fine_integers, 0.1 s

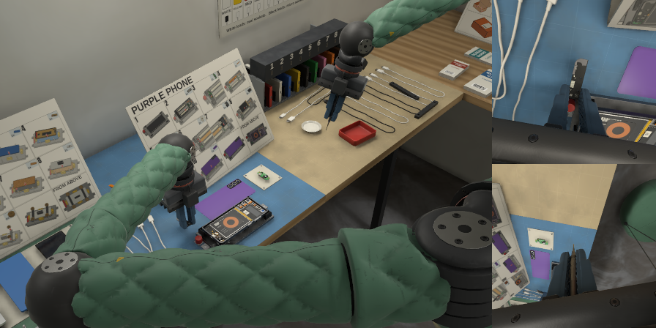R 656 -152 208, 5 25 -97, -89 -42 -16, 9. L 719 278 44, -9 0 -100, 2 -100 0, 15. Base. Camera -92 758 994, 59 -49 -64, -64 -77 0
65612,-15172,20836,-24593,15279,1350,851,71864,27765,4435,31368,239,-1399,1451,0,0,0

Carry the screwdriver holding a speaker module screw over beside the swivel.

65622,-15196,20834,-24587,15274,1356,42,72069,28243,3375,31370,230,-1378,1166,0,-3,-3
